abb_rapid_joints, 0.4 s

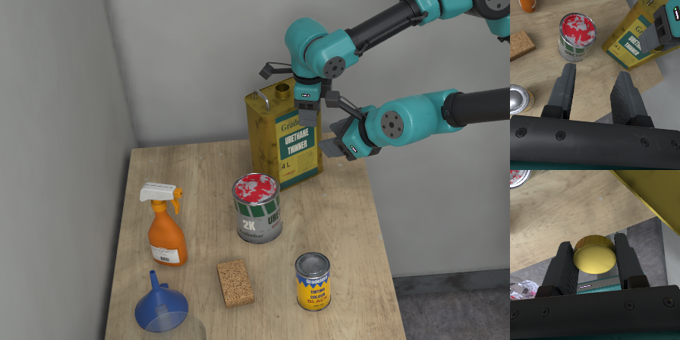R joints -23 38 75 -21 76 -143, 683 -108 256, 2 -2 -100, -13 -99 2, 42. L joints -24 15 115 -40 6 -149, 628 80 330, 69 -45 -58, -44 -88 16, 41. Camera 612 1257 1259, 11 -75 -65, -99 -9 -8
T_ROB_R: MoveAbsJ [-23.0,38.2,74.6,-20.8,75.8,-143.2], vmax, fine, tool0;
T_ROB_R: g_MoveTo 42.2;
T_ROB_L: MoveAbsJ [-23.5,14.6,114.6,-39.8,6.3,-148.6], vmax, fine, tool0;
T_ROB_L: g_MoveTo 41.3;

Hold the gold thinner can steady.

T_ROB_R: MoveAbsJ [-18.5,40.3,58.8,-19.7,86.8,-158.0], vmax, fine, tool0;
T_ROB_R: g_MoveTo 32.2;
T_ROB_L: MoveAbsJ [-20.6,23.3,112.4,-55.0,-14.3,-144.7], vmax, fine, tool0;
T_ROB_L: g_MoveTo 34.2;
